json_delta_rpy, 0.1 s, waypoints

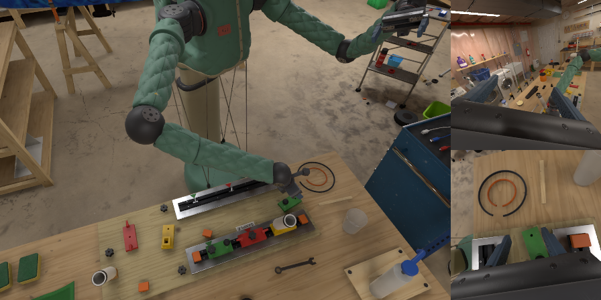R 789 -215 89, 16 49 -85, 95 -32 0, 62. L 813 68 681, 26 -96 -7, -88 -21 -42, 110. Base. Camera 1075 -865 1124, -48 43 -76, 67 74 -1

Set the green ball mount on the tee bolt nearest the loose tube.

{"right": {"position": {"x": 5.7, "y": 1.0, "z": -1.4}, "rotation": {"roll": -0.1, "pitch": 0.0, "yaw": 4.9}}, "left": {"position": {"x": -0.6, "y": 0.5, "z": 0.2}}, "base": {"forward": -0.7, "left": 0.3, "turn_left": 0.0}}
